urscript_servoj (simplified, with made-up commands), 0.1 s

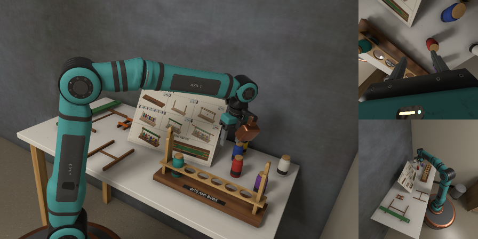R joints 41 3 95 2 83 78, 537 -403 173, 1 4 -100, 87 -49 -1, 63. Camera -428 -718 735, 78 45 -44, 54 -84 10
servoj([0.7175, 0.0501, 1.6624, 0.0416, 1.4426, 1.3605])
rq_move(110)

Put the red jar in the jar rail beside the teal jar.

servoj([0.7075, 0.1298, 1.6350, 0.0011, 1.3759, 1.3847])
